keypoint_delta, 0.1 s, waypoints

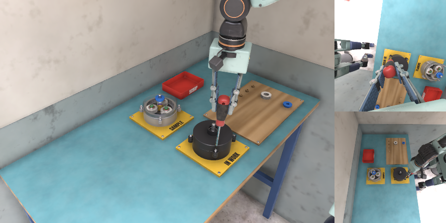R 152 481 667, 0 100 1, -95 -1 31, 32. Base. Camera 1583, -1 60 80, 100 1 0

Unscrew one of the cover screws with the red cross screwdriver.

R498500499466500499536501496 B500500500
